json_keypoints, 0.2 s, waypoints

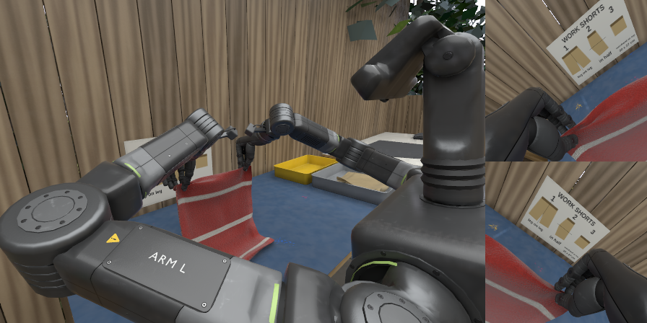R 598 -128 263, 26 0 -97, 97 0 26, 1, tips 15 33 125, 25 48 125, 3 51 126, -13 47 122, -27 49 109. L 596 109 264, 26 0 -97, -97 0 -26, 5, tips 15 -29 124, 22 -49 125, 3 -48 126, -13 -47 122, -28 -49 109. Base. Camera 15 406 491, 71 -65 -26, -68 -73 -3
{"right": {"points": [567.0, -128.6, 379.4, 587.8, -128.2, 260.8, 608.2, -128.2, 266.2], "thumb": [14.8, 33.5, 125.2], "index": [24.7, 47.9, 124.9], "middle": [2.6, 51.3, 126.0], "ring": [-12.6, 46.6, 122.1], "little": [-27.1, 49.1, 109.1]}, "left": {"points": [565.5, 109.3, 379.7, 584.4, 109.1, 260.5, 608.5, 109.1, 266.9], "thumb": [15.3, -28.5, 124.1], "index": [21.6, -48.9, 125.2], "middle": [2.9, -47.9, 126.1], "ring": [-12.7, -46.7, 121.7], "little": [-27.8, -48.5, 109.2]}, "base": [0.0, 0.0, 0.000]}

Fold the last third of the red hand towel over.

{"right": {"points": [551.5, -128.7, 407.6, 575.8, -128.3, 289.7, 595.0, -128.3, 295.3], "thumb": [17.8, 64.0, 113.0], "index": [19.0, 34.4, 119.0], "middle": [4.2, 42.5, 121.5], "ring": [-12.6, 46.5, 122.0], "little": [-27.0, 49.1, 109.1]}, "left": {"points": [550.1, 109.2, 406.6, 575.2, 109.0, 288.8, 594.8, 109.0, 294.8], "thumb": [17.5, -53.4, 115.9], "index": [19.5, -34.4, 118.4], "middle": [4.6, -39.8, 121.4], "ring": [-12.7, -46.6, 121.7], "little": [-27.7, -48.5, 109.2]}, "base": [0.1, 0.0, 0.000]}
